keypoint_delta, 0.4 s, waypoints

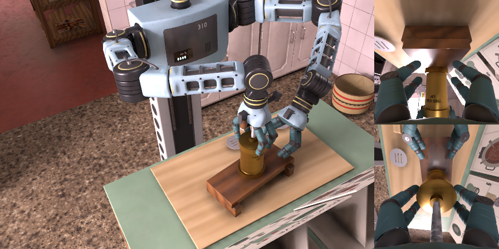R 127 688 691, 0 100 0, 60 0 -80, 63, tips 19 -39 131, 19 40 131, -19 40 131, -19 -40 131. L 202 779 748, -57 71 -42, 60 0 -80, 58, tips 19 38 131, 19 -37 131, -19 -37 131, -19 38 131. Base. Camera 882, -5 66 75, 100 8 0

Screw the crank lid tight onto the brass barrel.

R500501501581499494422499504t500511499i500484498m500484498r500517498 L500500500498500504503500497t500500500i500500500m500500500r500500500 B500500500
